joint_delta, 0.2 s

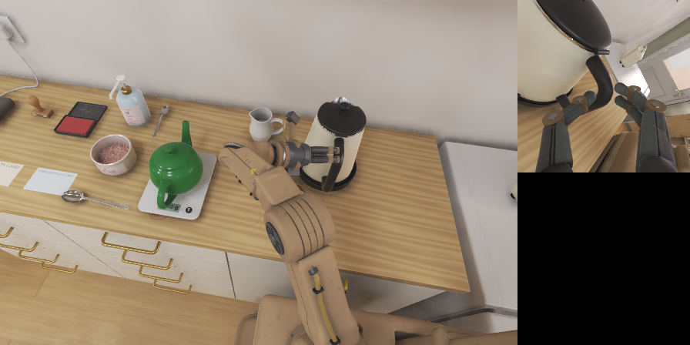R joints 53 34 86 146 -104 12, 83 -380 203, -82 -44 -37, -55 42 72, 23, tips 0 -17 120, 10 20 123, -10 20 123. Torso joints 412. Camera 185 39 722, 7 -55 -83, -99 -17 3

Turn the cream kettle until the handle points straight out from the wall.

R454492460561419513531t500481502i500516501m500515501
